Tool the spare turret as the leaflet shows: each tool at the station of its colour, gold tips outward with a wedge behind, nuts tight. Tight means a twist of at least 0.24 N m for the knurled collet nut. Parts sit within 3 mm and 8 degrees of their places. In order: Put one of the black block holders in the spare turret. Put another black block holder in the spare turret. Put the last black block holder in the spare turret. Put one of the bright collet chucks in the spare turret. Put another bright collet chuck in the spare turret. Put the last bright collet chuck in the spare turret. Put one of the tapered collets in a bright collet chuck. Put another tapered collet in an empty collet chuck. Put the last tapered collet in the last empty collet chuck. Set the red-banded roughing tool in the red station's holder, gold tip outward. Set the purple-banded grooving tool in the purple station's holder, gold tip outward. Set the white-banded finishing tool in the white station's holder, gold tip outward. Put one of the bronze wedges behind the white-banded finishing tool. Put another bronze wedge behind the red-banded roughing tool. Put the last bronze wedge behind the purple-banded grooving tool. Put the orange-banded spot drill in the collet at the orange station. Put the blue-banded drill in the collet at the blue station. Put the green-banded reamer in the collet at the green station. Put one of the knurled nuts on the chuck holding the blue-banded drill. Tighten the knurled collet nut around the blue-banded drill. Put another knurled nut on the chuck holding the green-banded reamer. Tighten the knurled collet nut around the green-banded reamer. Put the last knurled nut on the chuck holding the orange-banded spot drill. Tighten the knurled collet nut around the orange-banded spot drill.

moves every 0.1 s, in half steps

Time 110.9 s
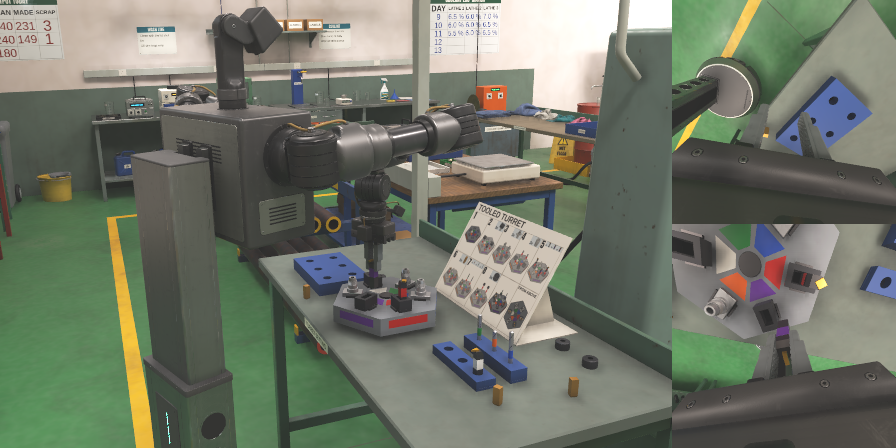C515 R521646654500600500574500433016e569553623 L445635749500600500570500572040e389547762

R454512541500486500500
R476524520
R494522504
R501512498
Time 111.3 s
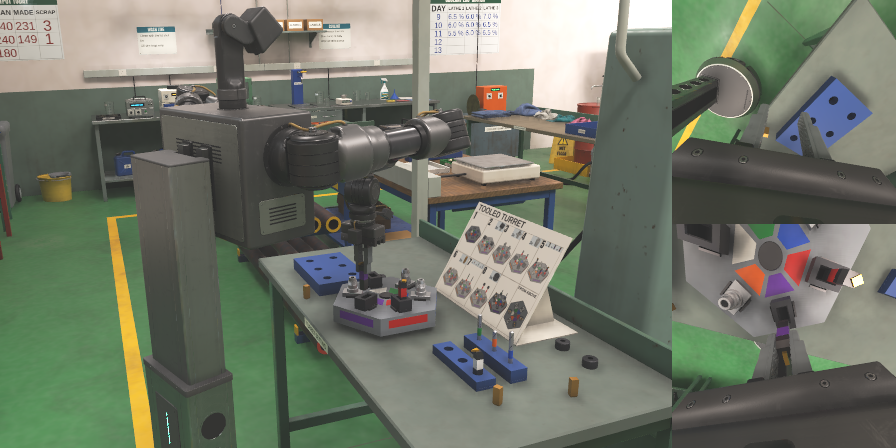C515 R516650658500600500577500436016e564556630 L445635749500600500570500572040e389547762

hold
hold
hold
R500512500
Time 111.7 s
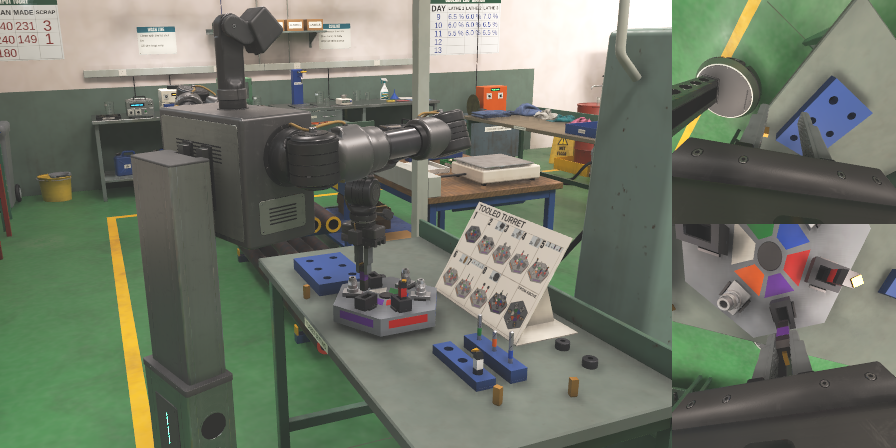C515 R516650658500600500577500436016e564557630 L445635749500600500570500572040e389547762

R501526498502500501500
R501538498
R501540498
R500538500e497526503
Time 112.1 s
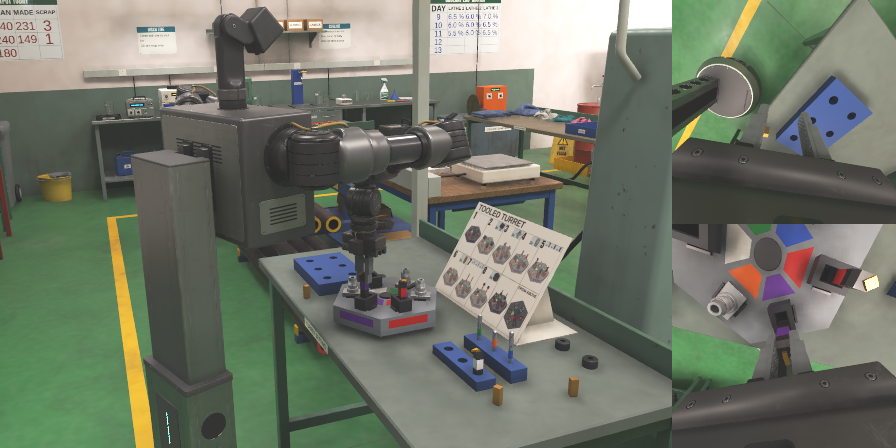C515 R517657658500600501577501436016e564562630 L445635749500600500570500572040e389547762

R498532499
R498518499
hold
hold
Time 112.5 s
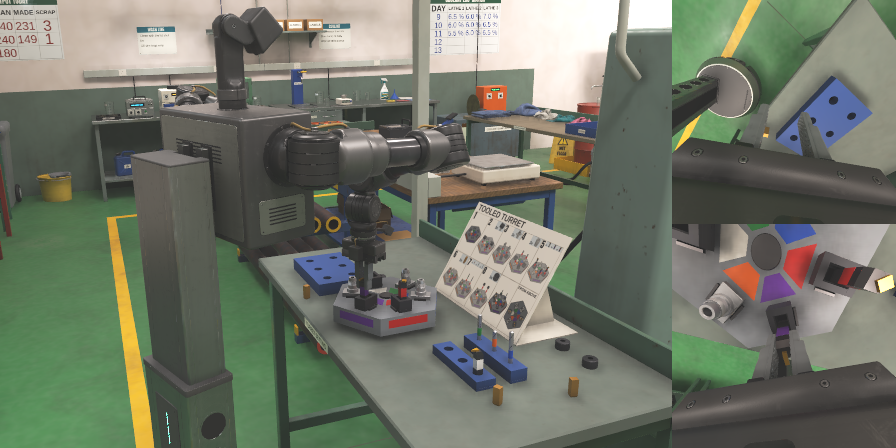C515 R516661658500600501577500436016e564565630 L445635749500600500570500572040e389547762

R500502500499500502524
hold
hold
hold
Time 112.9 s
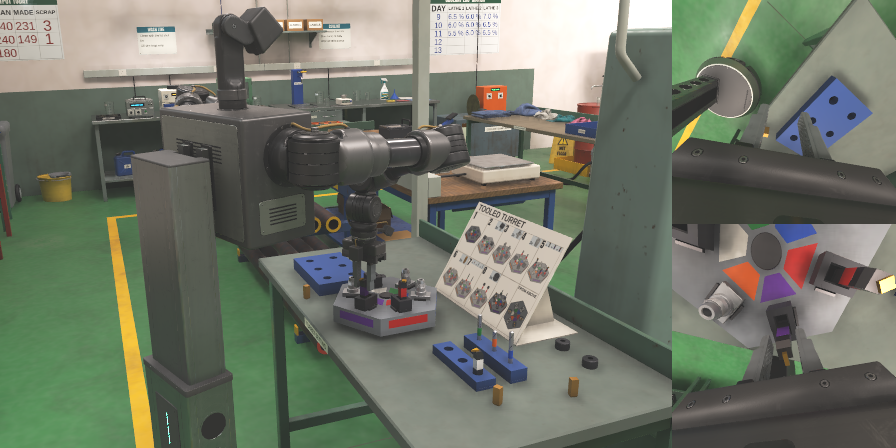C515 R516661658499600500577501436038e564565630 L445635749500600500570500572040e389547762

hold
hold
R501486498
R500464500
R506442492
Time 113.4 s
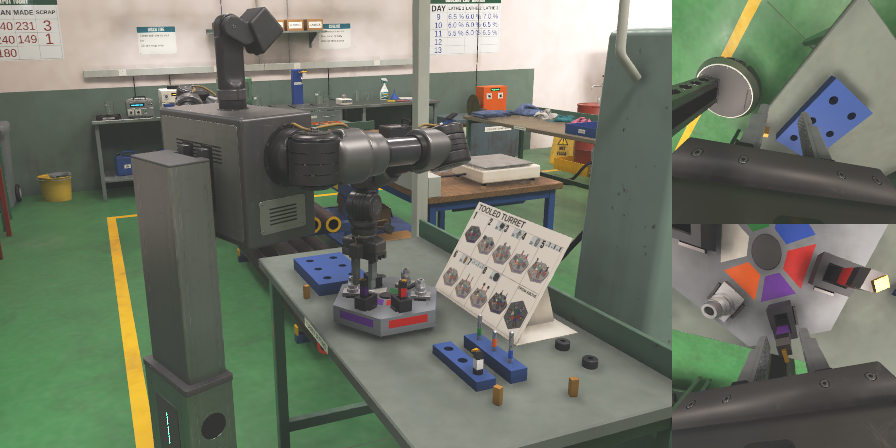C515 R517659658499600500577501436040e564563630 L445635749500600500570500572040e389547762

R519432478500504500500
R538444453500510500500
R557470429500514500500
R572494409500518500500e559490399
